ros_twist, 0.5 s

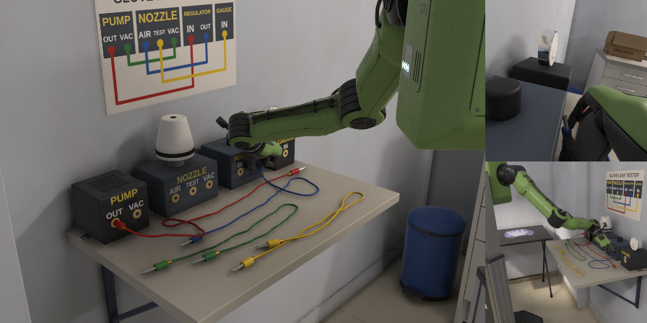R 311 -662 39, 16 -38 -91, -77 -63 13, 1, tips 14 37 106, 18 61 108, 6 45 63, -10 43 56. Base. Camera 314 613 570, 3 -93 -37, -100 -3 -1

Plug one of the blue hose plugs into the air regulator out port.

twist: {linear: {x: 0.012, y: -0.011, z: 0.000}, angular: {x: 0.01, y: 0.00, z: 0.06}}
gripper: {position: 0.000}
thumb: {thumb_x: 0.001, thumb_y: 0.002, thumb_z: -0.002}
index: {index_x: 0.000, index_y: 0.000, index_z: 0.000}
middle: {middle_x: 0.000, middle_y: 0.000, middle_z: 0.000}
ring: {ring_x: 0.000, ring_y: 0.000, ring_z: 0.000}
cmd_vel: {linear: {x: 0.000, y: 0.000}, angular: {z: 0.000}}
